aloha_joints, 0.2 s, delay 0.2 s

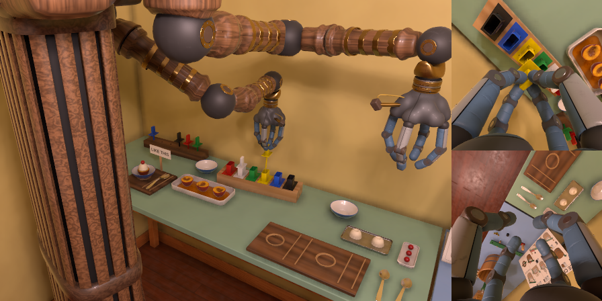R joints -19 82 87 111 -83 -96 -96, 554 -549 470, 0 0 -100, 100 9 0, 55, tips 0 -37 179, 27 0 179, 0 37 179, -27 0 179. L joints -55 56 85 81 -56 -89 0, 720 106 220, 0 1 -100, -90 -43 0, 17, tips 0 16 178, 12 0 178, 0 -20 178, -12 0 178. Torso joints 588. Base. Camera -351 -918 898, 57 70 -43, 78 -63 1
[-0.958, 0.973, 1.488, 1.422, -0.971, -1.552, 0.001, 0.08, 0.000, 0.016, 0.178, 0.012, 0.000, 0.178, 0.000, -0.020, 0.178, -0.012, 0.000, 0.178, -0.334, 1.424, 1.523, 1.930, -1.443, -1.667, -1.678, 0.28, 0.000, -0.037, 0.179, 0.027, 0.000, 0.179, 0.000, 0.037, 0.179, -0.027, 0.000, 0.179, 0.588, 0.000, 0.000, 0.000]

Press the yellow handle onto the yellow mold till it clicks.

[-0.959, 0.968, 1.492, 1.419, -0.961, -1.545, 0.003, 0.01, 0.000, -0.016, 0.154, -0.033, 0.001, 0.137, 0.000, 0.025, 0.142, 0.032, 0.001, 0.138, -0.334, 1.424, 1.523, 1.930, -1.443, -1.667, -1.679, 0.28, 0.000, -0.037, 0.179, 0.027, 0.000, 0.179, 0.000, 0.037, 0.179, -0.028, 0.000, 0.179, 0.588, 0.000, 0.000, 0.000]
